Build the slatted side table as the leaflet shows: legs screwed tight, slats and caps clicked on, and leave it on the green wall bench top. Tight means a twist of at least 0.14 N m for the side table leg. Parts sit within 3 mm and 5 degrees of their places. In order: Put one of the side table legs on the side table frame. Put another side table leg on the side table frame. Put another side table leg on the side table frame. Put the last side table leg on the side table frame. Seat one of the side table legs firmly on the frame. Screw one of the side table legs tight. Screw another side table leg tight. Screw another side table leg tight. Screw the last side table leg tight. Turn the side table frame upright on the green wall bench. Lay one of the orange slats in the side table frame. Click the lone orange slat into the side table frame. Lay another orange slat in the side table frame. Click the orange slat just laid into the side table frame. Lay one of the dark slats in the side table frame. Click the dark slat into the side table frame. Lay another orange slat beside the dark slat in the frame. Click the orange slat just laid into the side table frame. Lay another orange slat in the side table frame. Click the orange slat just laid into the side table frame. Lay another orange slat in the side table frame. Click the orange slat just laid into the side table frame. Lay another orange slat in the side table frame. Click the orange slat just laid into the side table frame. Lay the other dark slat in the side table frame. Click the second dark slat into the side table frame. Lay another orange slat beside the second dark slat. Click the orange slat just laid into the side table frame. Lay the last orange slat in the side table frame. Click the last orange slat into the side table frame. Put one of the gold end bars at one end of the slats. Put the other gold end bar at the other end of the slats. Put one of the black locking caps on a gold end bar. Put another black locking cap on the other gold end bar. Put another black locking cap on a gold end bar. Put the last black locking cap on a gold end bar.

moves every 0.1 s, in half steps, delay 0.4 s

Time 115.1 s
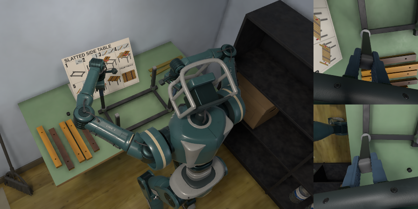C554 R538806490500600500429500570019e606757521 L440806486501600500519500402020e435753411

R500500500500602500500 L500500500500562500500
R500500500500602500500 L500500500500560500500
R500500500500602500500 L500500500500560500500
R500500500500602500500 L500500500500560500500
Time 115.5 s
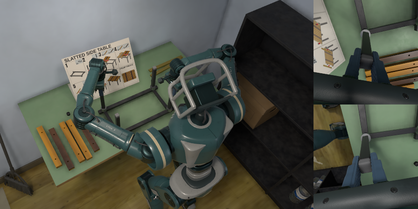C554 R538806490500600500448500585019e606756521 L440806486501600500505500400020e435753411

R500500500500600500500e503484497 L500500500500560500500
R500500500500586500500 L500500500500556500500
R500500500500568500500 L500500500501554499500
R500500500500550500500 L500500500501546499500
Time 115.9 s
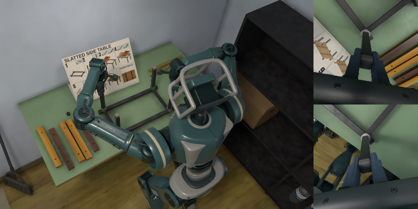C554 R538806490500600500519500598019e606754520 L440806485500600500462500408020e435754411

R500500500500536500500 L501500499500538500500
R500500500500526500500 L500500500500528500500e501492501
R500500500500520500500 L500500500500520500500
R500500500500512500500
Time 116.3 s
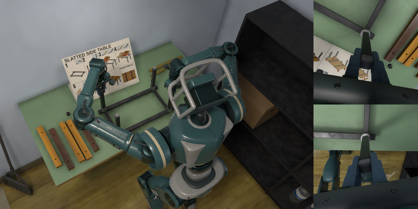C554 R538806490500600500572500570019e607752520 L440806485500600500428500430020e435755411

L500500500500506500500
hold
hold
R500500500500500500500 L500500500500500500500
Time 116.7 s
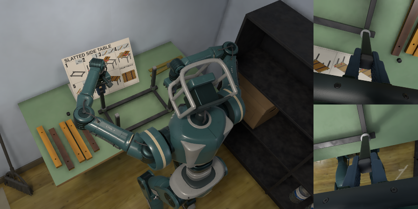C554 R538806490500600500584500554019e607751520 L440806485500600500415500447020e435754411

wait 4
R500500500500522500500 L500500500500518500500
R500500500500544500500 L500500500500536500500
R500500500500498500500 L500500500500498500500
hold
hold
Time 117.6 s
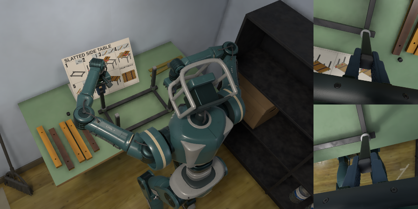C554 R538806490500600500585500552019e607751520 L440806486500600500414500448020e435754411

R501500501500502500500
hold
hold
hold
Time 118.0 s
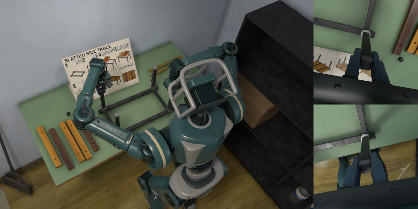C554 R538806490500600500586500552019e606752520 L440806486500600500414500448020e435755411

R501500501500504500500
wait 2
R501500501500502500516 L499500499500502500516
hold
R500500500
hold
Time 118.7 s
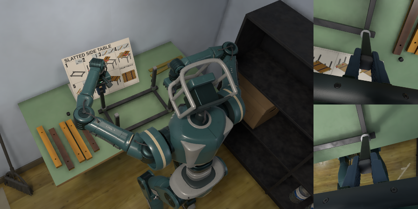C554 R538806490500600500586500551019e606752520 L440806486500600500414500448020e435755411

R500498500 L500498500
R500482500 L500482500
R500458500500498500500 L500460500500498500500
R497438506500478500500 L503444497500480500500
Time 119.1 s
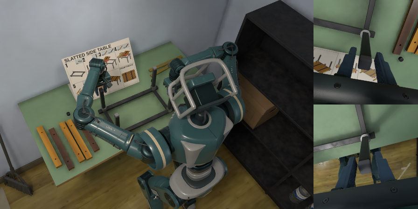C554 R538806490500600500586500550035e607752520 L439806486500600500414500449036e435755411

R495426511500452500500 L507442493500456500500
R486426526500422500500 L510448484499424501500
R478432540500398500500e484486496 L515454473499400501500e498468479
R471442550500384500500 L518462467500388500500e497470469
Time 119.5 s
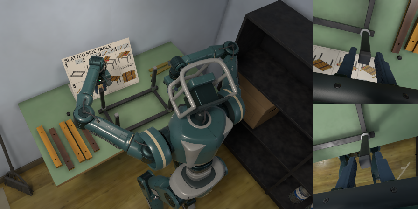C554 R538800490500600500585500552035e607750520 L439801485500600500415500448036e435753411

R468454556501382501500 L521468464500386500500
R467466560501382501500 L521474464500384500500
R467474560501384499500 L519476466500386500500
R466482559503384500500 L521480467500386500500
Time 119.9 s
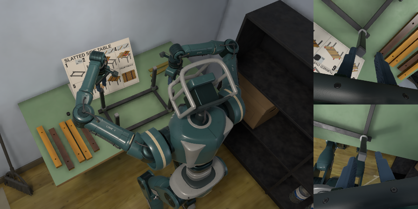C554 R535785496500600499541500591035e605746519 L442790481500600500457500410036e436747409

R463490559501382501500 L521482464500384500500e500476469
R463498561500380500500 L521484464499384499500e500476469
R461506563501380499500 L521486464500384500500e500480469
R460520561503382500500 L521490464500384500500e501484470
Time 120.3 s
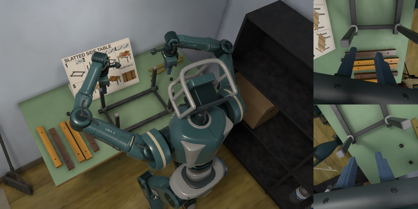C554 R528778508501600499459501591035e599747519 L446785474500600500537500407036e434743402

R461534557501384501500 L521492464500386500500e502484469
R465548547501390501500e479500496 L522492463500384500500e502484469
R475556534501404501500e490486496 L522496463500384500500e502484469
R486548520501434501500e499494499 L523500461500384500500e502486469
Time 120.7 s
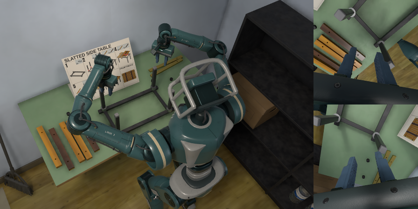C554 R520778521501600499405501530035e591750519 L451782467500600501594500465036e434739395

R494536509501462501500 L523504461500386500500e502488469
R497522503500482500500 L523508461500386500500e502490469
L522512460500384500500e504490467
L523520461499384499500e504494470
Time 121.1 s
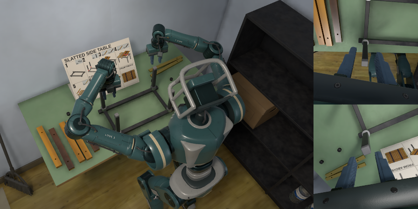C554 R514788530500600499409500458035e586751518 L455781459500600501589500546036e435735388

L522526463499386499500e502496472
L519532469500396500500
L514534477500410500500
L508532486500436500500
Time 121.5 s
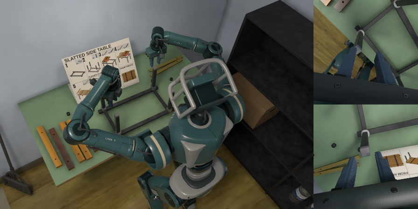C554 R513792531500600499415500448035e586752519 L460783451499600501527499596036e435733381

L504524493499462501500
L501514499500484500500
L500506500
hold
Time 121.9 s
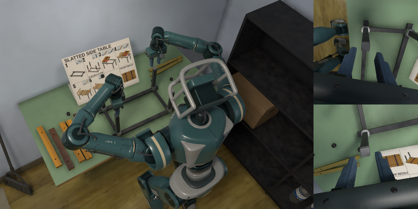C554 R513792531500600499415500448035e586752519 L464790445500600500458500591036e435733376

hold
R503518497503502500497 L501518504500502500497
R504538496 L502536507
R503550497500502500500 L500550506
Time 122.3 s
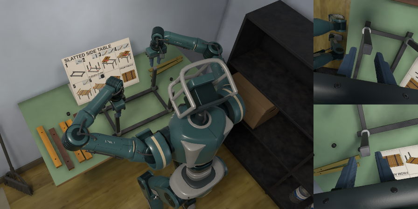C554 R513792531500600499415500448035e586752519 L464792445500600500448499585036e435734376

R501550499 L500550503e496510507
R501542499 L500542500
R501530499 L500528500
R500514500
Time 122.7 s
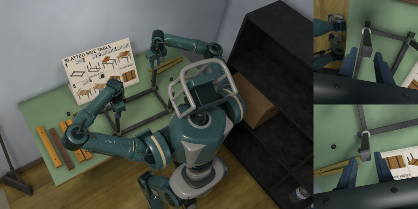C554 R514797530500600501414501449032e587753519 L465797446500600500449499586033e434735377

L500504500
hold
hold
R500500500500500500467 L500500500501500501467
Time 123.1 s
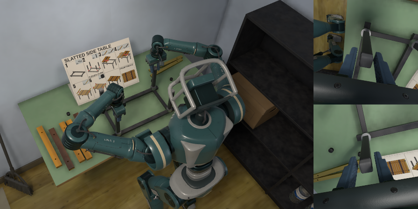C554 R514805530500600500414500449032e588758520 L465805446500600500449500586033e434737379

hold
hold
hold
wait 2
R500500500500524500500 L500500500500526500500
